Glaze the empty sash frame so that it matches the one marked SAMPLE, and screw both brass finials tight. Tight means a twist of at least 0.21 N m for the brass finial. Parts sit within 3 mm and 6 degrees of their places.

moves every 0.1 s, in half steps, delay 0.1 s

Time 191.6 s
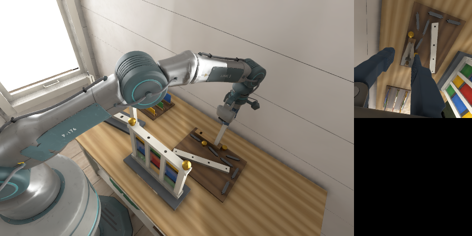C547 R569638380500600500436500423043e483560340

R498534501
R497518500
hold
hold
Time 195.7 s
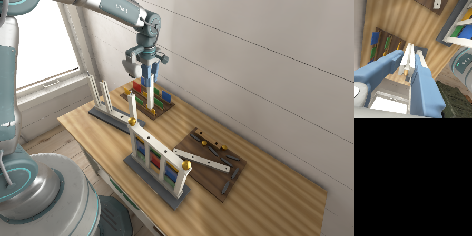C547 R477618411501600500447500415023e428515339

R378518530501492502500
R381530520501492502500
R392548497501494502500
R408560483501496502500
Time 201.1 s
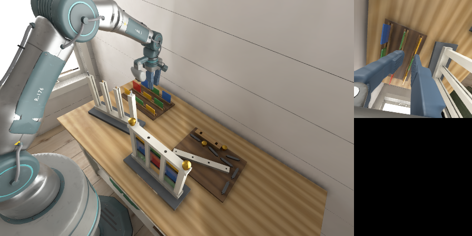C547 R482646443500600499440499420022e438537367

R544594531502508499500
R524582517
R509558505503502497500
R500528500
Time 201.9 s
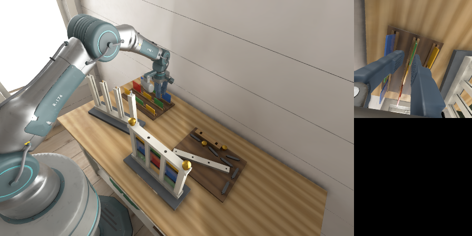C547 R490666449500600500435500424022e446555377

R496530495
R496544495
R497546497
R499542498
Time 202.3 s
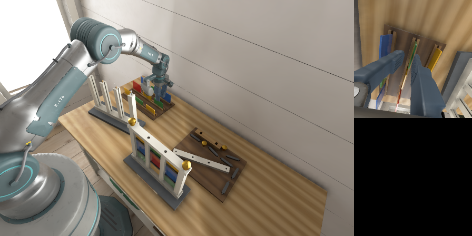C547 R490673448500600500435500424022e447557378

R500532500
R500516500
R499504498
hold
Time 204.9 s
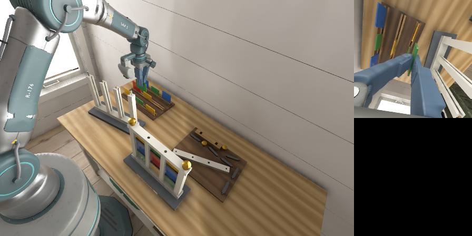C547 R463640441500600499444500417003e429530364

R395438471497494502500
R395440470497492502500
R394440470499492503500
R395440470499492503500
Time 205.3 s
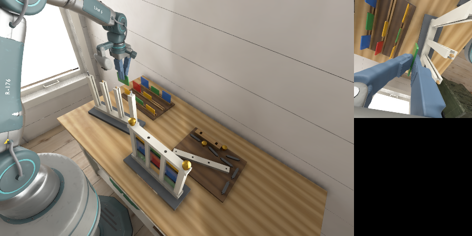C547 R442628436500600498448498414003e417521355

R397440470498494501500
R405444471497494502500
R424454478499494503500
R448468485499496503500
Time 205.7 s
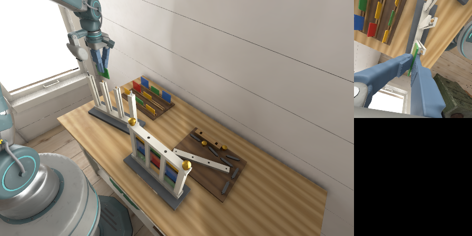C547 R421617430500600498452498412003e408514345

R475484491
hold
hold
hold
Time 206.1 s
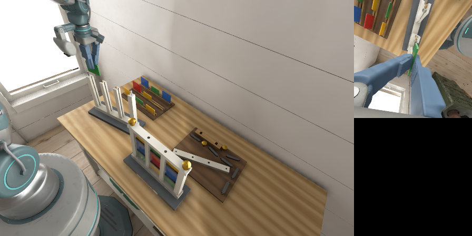C547 R414613428499600498454497411003e405512342

hold
R500512496
R500526496
R500536496498498501500
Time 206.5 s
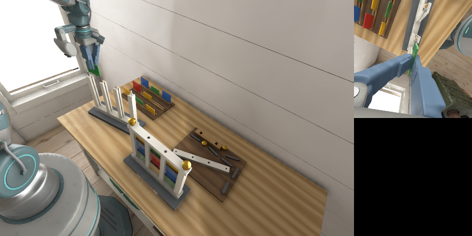C547 R414615428499600497454497411003e405513342

R499534498
R500534496
R500534496
R501546497
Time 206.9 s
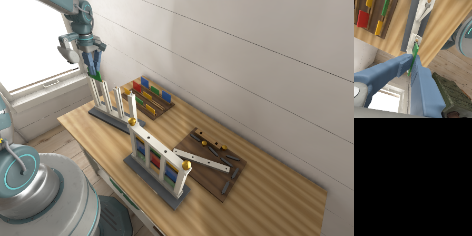C547 R414621428498600497455496411003e406514345

R499568498
R498572496495500503500
R497568495489500505500
R496560493479500511500
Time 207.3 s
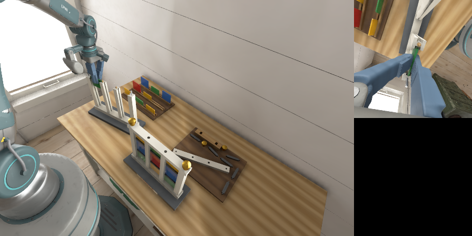C547 R414635428497600495455494411003e406517351

R495552489470500515500
R495548489464500518500
R495550489467500519500
R495562491478500514500
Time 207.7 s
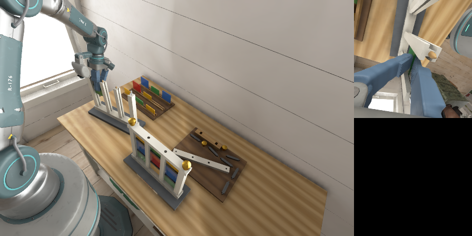C547 R414646427488596475456472415003e410526365

R498576492488500506500
R499582494
R498578496
R498562496
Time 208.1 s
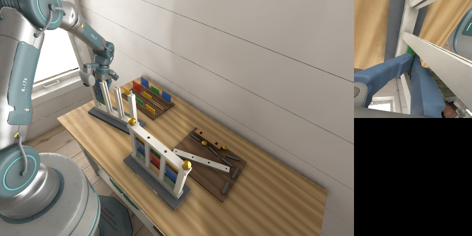C547 R414661427483593467457463417003e413537376

R498542496
R498520496
hold
hold
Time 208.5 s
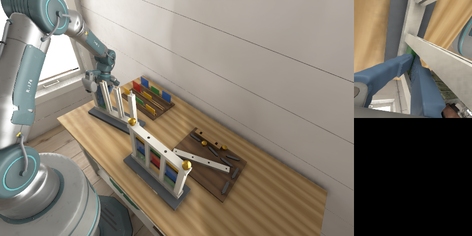C547 R414668427483593468457464417003e413541380

R501498497
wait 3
R501498497
hold
hold
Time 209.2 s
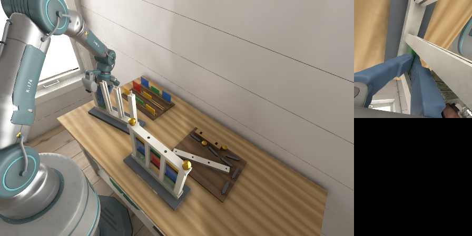C547 R414668427483593467457463417003e413542380

hold
hold
R501498497500500500508
hold
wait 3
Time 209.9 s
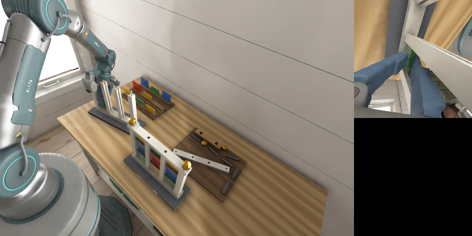C547 R414668427483593467457463417014e413542380

hold
hold
hold
hold
R497482495
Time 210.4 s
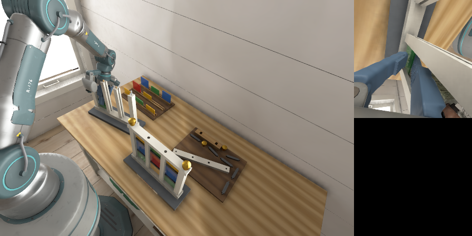C547 R414668427483593467457463417014e413542380

R496464493
R496432493
R500408496
R501386497
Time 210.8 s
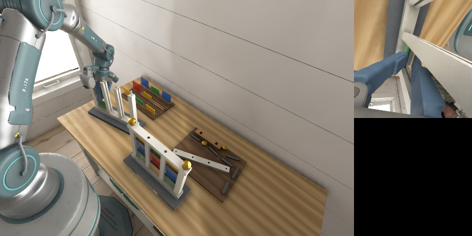C547 R413659426483593468457464417014e413538377

R501378497
R501372497
R503380501500500500508
R517424525505504497500
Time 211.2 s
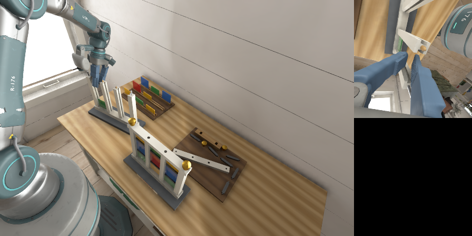C547 R413635426483593468457464417014e411528366

R536478551512510494500
R550532573516512492500
R554562580517510490500
R556576583516510488500
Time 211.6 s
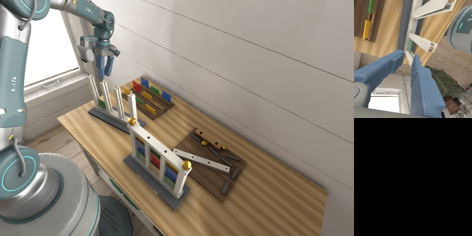C547 R420633438486596477451473417022e413528366

R557578582519512489500
R558578584519512488500
R557578582518510488500
R554580577518510487500
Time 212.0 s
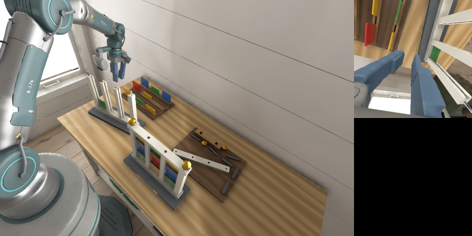C547 R432648455492599488443486419022e417540377

R546580568518510487500
R531568545514508489500
R514552522512506493500
R505528503
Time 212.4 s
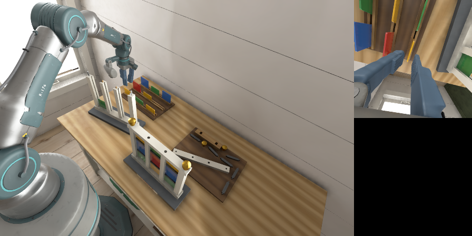C547 R440663467499600498437498422022e421552386

hold
hold
hold
R499514498
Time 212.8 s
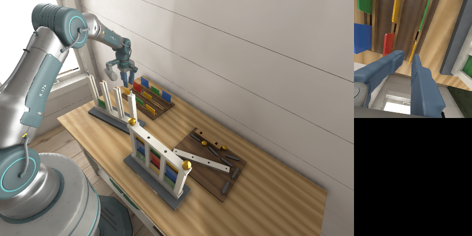C547 R440666467500600500437500423022e421553386

R500528497500502500500
R500542497
R502544499
R502542499
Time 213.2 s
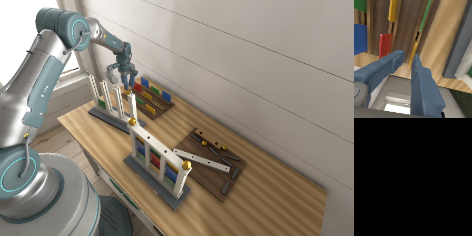C547 R440673467500600500436500423022e421556388

R502532499
R502516499
hold
hold
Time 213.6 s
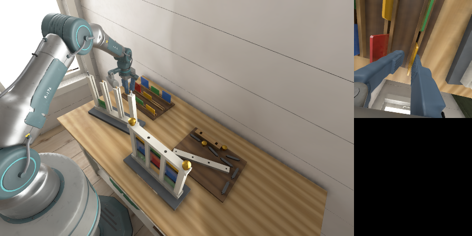C547 R440679467500600500436500423022e422560390

R500496497500500500484
hold
hold
hold
hold
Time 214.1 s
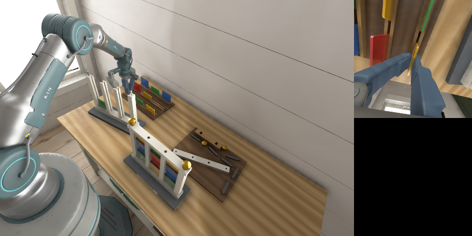C547 R440679467500600500436500423003e422560390

hold
R500496497500500500497
hold
hold
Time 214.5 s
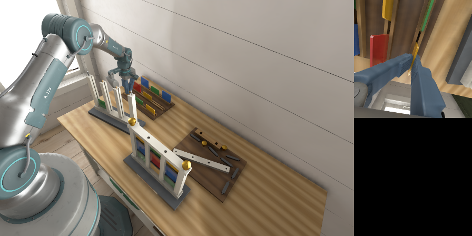C547 R440679467500600500436500423003e422560390

hold
R500476497
R500450497
R499414493
R498392486
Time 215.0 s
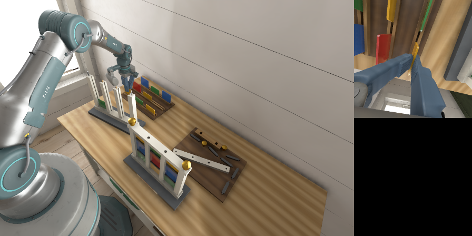C547 R440673467500600500436500423003e422557389

R497378471
R494378458
R493384441498494501500
R490392428498488501500
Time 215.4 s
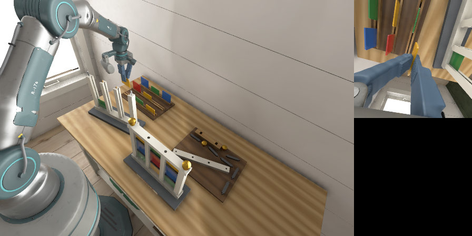C547 R439649461500600500436500423003e419543380

R488404412497486500500
R486414403496486501500
R485420395497486502500
R485424394497486502500
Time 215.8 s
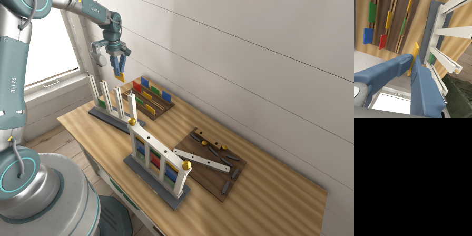C547 R436630444500600499444499417003e416526363

R486428395496486501500
R485432401496486500500
R488446421497490502500
R492462445497492502500
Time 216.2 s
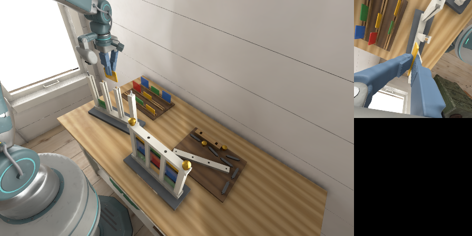C547 R433616424499600499452498412003e412513343

R498482471
hold
hold
hold
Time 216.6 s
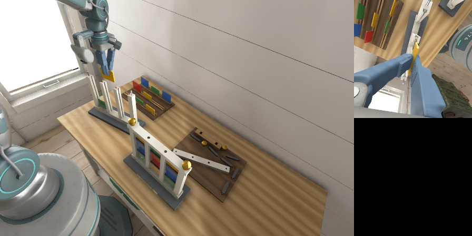C547 R433613419498600497454497411003e410511336

hold
hold
R498512496
R497526495
R497534495
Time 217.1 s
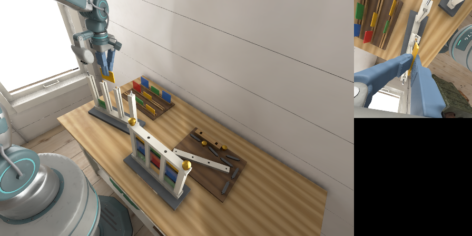C547 R433615419498600497454496411003e410511337

R498532496
R499532498
R499534498
R499548498
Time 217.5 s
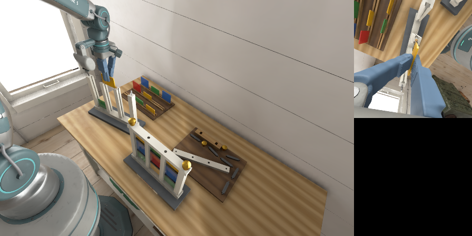C547 R432622419498600497454496411003e411512339

R501562497
R500568496495500503500
R499568494488500506500
R497558495479500511500
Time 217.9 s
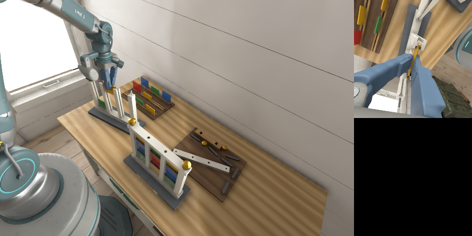C547 R432635419497600494454494411003e413515346

R498552492472500515500
R497546490466500517500
R497548490468500516500
R495560491477500512500
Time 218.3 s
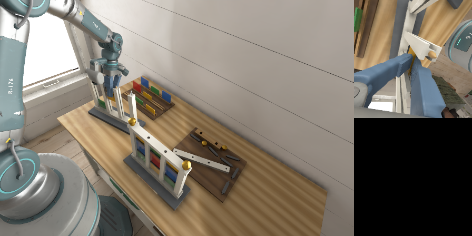C547 R432645418487596475456472415003e418524359

R496574493488500506500
R499582494
R500578496
R500560496
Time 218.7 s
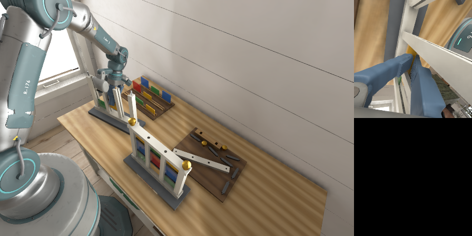C547 R432661417484593467457463417003e422534371

R499540498
R499518498
hold
hold
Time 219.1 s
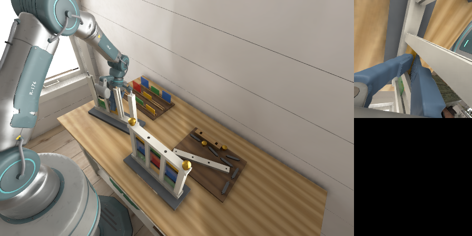C547 R431668417483593467457463417003e423539375

R500500496500500500500
hold
R499498498
hold
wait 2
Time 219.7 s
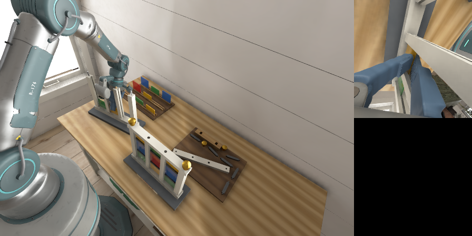C547 R431668417483593467457463417003e423539375

R501498497500500500508
hold
hold
hold
hold
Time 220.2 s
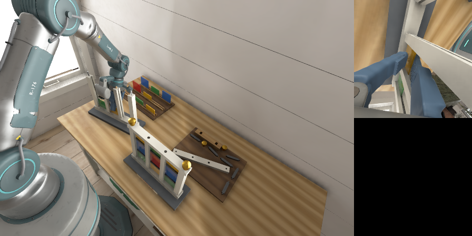C547 R431668417483593467457463417014e423539375

hold
R498480496
R497462495
R499432494
R500408496
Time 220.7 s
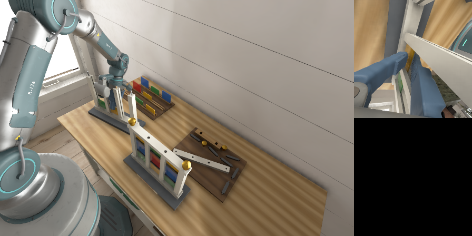C547 R431665417483593467457463417014e422537374

R501386497
R500380496
R501376497
R504382503500500500508
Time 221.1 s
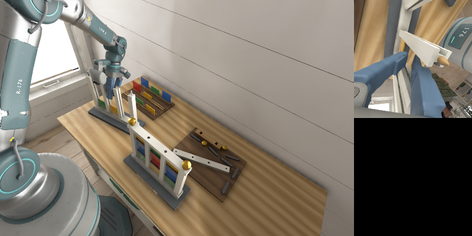C547 R431644417484593468457464417014e419527364

R521416523504502498500
R540462547505506497500
R558512569509508495500
R568544579512510493500
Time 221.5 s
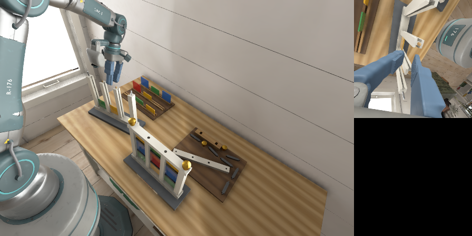C547 R435627421484594471455467417022e419524359

R571560582514510492500
R570562582514510492500
R573562582514508492500
R574560584515508490500
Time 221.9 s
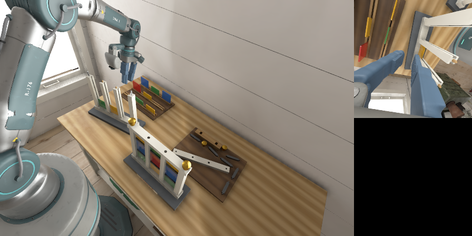C547 R449638438487597479449475418022e427535370

R573562584515510490500
R572562584515510490500
R571562585515510490500
R572560584515510490500
